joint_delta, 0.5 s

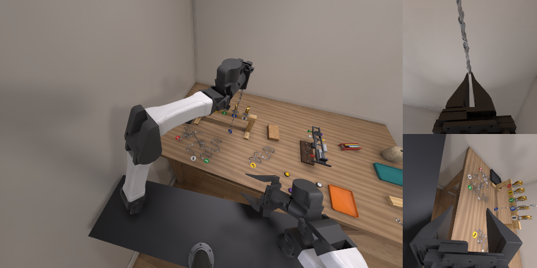R joints 20 -65 169 25 60 113, 210 -119 960, 47 70 -54, 80 -7 60, 75. L joints 37 29 71 -14 106 -1, 598 -50 1182, 93 -37 7, 37 93 0, 6. Camera 26 16 1497, 58 13 -81, 22 -98 0

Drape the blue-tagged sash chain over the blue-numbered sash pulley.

L469631367534469505494
